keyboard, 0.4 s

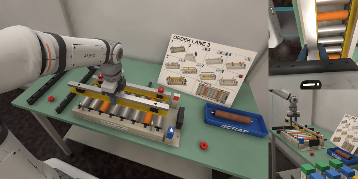R -75 462 407, 0 100 0, 30 0 95, 31. Base. Camera 616, 1 71 71, 100 -1 0

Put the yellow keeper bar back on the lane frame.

> a6 f13 s25 x31
